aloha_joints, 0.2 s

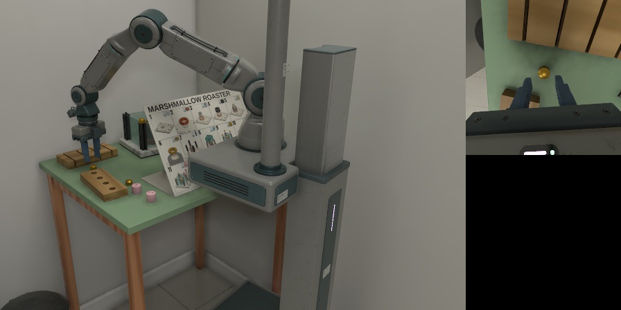R joints -34 57 -14 81 17 44 5, 607 252 53, 0 0 -100, 16 -99 0, 38. Torso joints 594. Base. Camera -640 1029 617, 57 -73 -37, -78 -62 2
[-0.587, 0.993, -0.247, 1.412, 0.293, 0.776, 0.080, 0.34, 0.594, 0.000, 0.000, 0.000]

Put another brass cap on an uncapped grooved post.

[-0.583, 1.008, -0.241, 1.410, 0.296, 0.759, 0.077, 0.34, 0.594, 0.000, 0.000, 0.000]
